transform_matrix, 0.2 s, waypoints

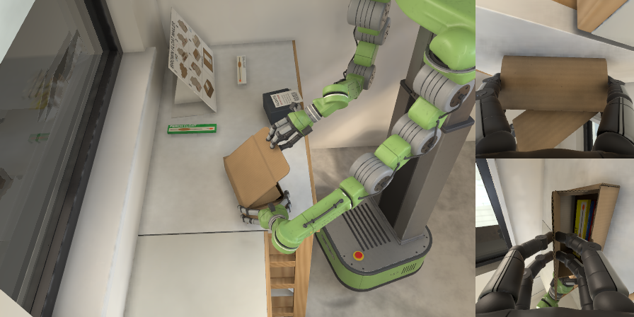R 484 -28 186, 86 0 -51, -51 0 -86, 0, tips 18 -6 147, 18 7 146, -18 7 147, -18 -7 147. L 571 105 47, -1 -85 -53, 100 -1 -1, 126, tips 18 79 143, 18 -83 141, -18 -84 140, -18 81 142. Base. Camera 828 910 1302, -15 -63 -76, -95 31 -8
right matrix: -0.002 -0.506 0.862 0.484 -1.000 -0.001 -0.002 -0.028 0.002 -0.862 -0.506 0.186; gripper: 0.000; thumb: 0.018 -0.006 0.147; index: 0.018 0.007 0.146; middle: -0.018 0.007 0.147; ring: -0.018 -0.007 0.147
left matrix: -0.001 1.000 -0.009 0.571 0.531 -0.007 -0.847 0.105 -0.847 -0.005 -0.531 0.047; gripper: 0.126; thumb: 0.018 0.079 0.143; index: 0.018 -0.083 0.141; middle: -0.018 -0.084 0.140; ring: -0.018 0.081 0.142
base: 0.000 0.000 0.000

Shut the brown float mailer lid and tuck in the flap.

right matrix: -0.001 -0.386 0.922 0.481 -1.000 0.002 -0.001 -0.029 -0.001 -0.922 -0.386 0.179; thumb: 0.018 0.009 0.139; index: 0.018 -0.012 0.136; middle: -0.018 -0.016 0.135; ring: -0.018 0.014 0.137
left matrix: -0.001 1.000 -0.007 0.571 0.530 -0.005 -0.848 0.104 -0.848 -0.005 -0.530 0.046; thumb: 0.018 0.071 0.146; index: 0.018 -0.065 0.148; middle: -0.018 -0.074 0.144; ring: -0.018 0.067 0.148
